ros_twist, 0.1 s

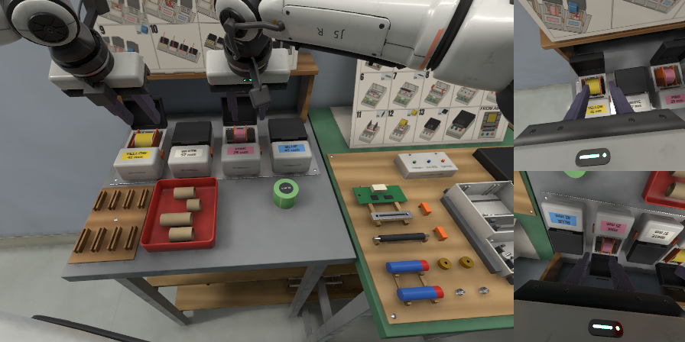R 575 128 118, 43 12 -90, -28 96 0, 48. L 512 351 118, 43 12 -90, 27 -96 0, 47. Base. Head 12 49. Camera 147 17 427, 65 14 -75, 21 -98 0

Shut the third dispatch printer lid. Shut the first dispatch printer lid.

right_twist: {linear: {x: -0.007, y: 0.028, z: 0.007}, angular: {x: 0.00, y: 0.00, z: 0.00}}
right_gripper: {position: 0.048}
left_twist: {linear: {x: -0.016, y: 0.027, z: 0.006}, angular: {x: 0.00, y: 0.00, z: 0.00}}
left_gripper: {position: 0.047}
cmd_vel: {linear: {x: 0.000, y: 0.000}, angular: {z: 0.00}}
head: {pan: 0.00, tilt: 0.00}
